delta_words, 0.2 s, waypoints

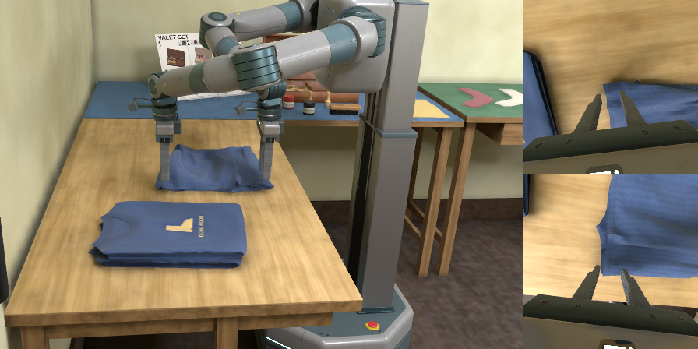R 43 656 1680, -1 100 6, -14 -6 99, 50. L -244 655 1627, -1 100 5, -14 -5 99, 44. Base. Camera 710, 2 37 93, 100 -5 0

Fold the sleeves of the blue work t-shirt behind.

R right 1 down 16 near 1 L left 1 down 15 away 1 B500500500
